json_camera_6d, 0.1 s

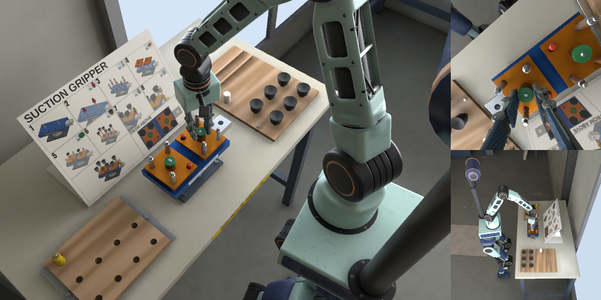R -66 -54 1082, 0 57 82, -88 40 -28, 29. Base. Camera 1794, 0 -57 -82
{"arm": {"position": [-0.066, -0.054, 1.082], "rotation": [0.484, 0.720, -0.497, -0.875, 0.396, -0.278], "gripper": 0.029}, "base": [0.000, 0.000, 0.000]}

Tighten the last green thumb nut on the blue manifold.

{"arm": {"position": [-0.066, -0.054, 1.082], "rotation": [0.104, 0.817, -0.567, -0.995, 0.084, -0.061], "gripper": 0.000}, "base": [0.000, 0.000, 0.000]}
